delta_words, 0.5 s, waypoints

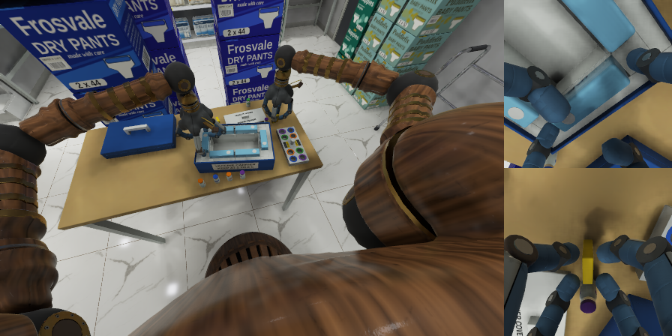R 126 625 682, 0 100 0, -34 0 -94, 33, tips 0 -26 179, 27 0 179, 0 26 178, -27 0 179. L -206 572 468, 0 100 1, 8 1 -100, 111, tips 0 66 178, 34 0 132, 0 -65 180, -34 0 132. Base. Camera 673, 0 87 50, 100 0 0

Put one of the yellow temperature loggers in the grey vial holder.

R right 0 close 12t500508500i492500500m500494500r507500500 L down 2 near 1 tipnear 1 close 4t500500500i500500500m499504500r500501500 B500500500
